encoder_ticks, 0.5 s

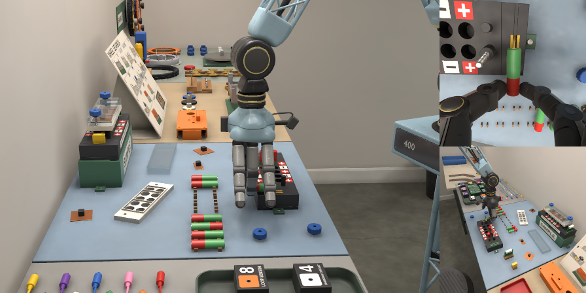R joints 25 23 10 127 -2 30 -84, 549 -128 59, 2 5 -100, 35 94 5, 15, tips 0 -20 176, 30 119 162, 0 18 178, -30 116 164. Torso joints 476. Camera 1043 862 558, -37 -86 -35, -92 39 0
2337,2309,2167,3490,2026,2394,1096,15,0,-20,176,30,119,162,0,18,178,-30,116,164,476

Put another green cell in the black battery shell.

2344,2278,2175,3459,2037,2499,1091,0,0,-18,175,30,120,160,0,15,177,-30,120,161,476
